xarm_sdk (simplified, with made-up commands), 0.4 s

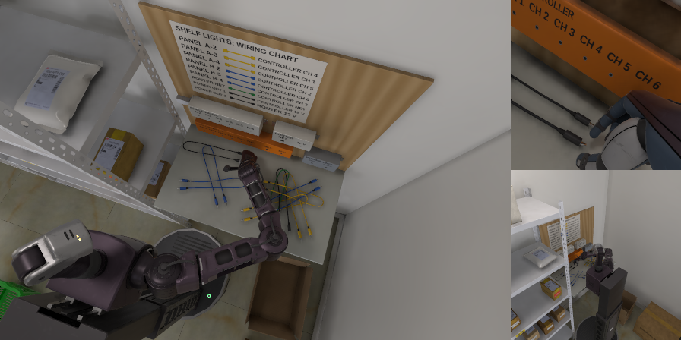R 548 -198 899, -2 26 -97, 100 7 0, 12, tips 13 22 105, 13 56 105, 5 36 63, -8 34 56, -18 33 50. Base. Camera 174 -373 1977, 31 10 -94, 31 -95 1
arm.set_servo_cartesian([547.8, -198.5, 899.0, -179.8, -15.0, 94.1])
arm.set_gripper_position(122)
arm.move_thumb(12.8, 22.2, 104.7)
arm.move_index(12.8, 56.3, 105.4)
arm.move_middle(5.1, 36.4, 62.9)
arm.move_ring(-8.2, 33.5, 55.9)
arm.move_little(-18.2, 32.6, 49.8)
base.move(0.0, 0.0, 0.0)

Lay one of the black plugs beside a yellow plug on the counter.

arm.set_servo_cartesian([555.4, -182.3, 887.7, -179.9, -15.1, 94.6])
arm.set_gripper_position(119)
arm.move_thumb(12.9, 22.1, 104.7)
arm.move_index(12.4, 56.2, 105.4)
arm.move_middle(5.0, 36.3, 63.0)
arm.move_ring(-8.2, 33.6, 56.0)
arm.move_little(-18.1, 32.7, 50.2)
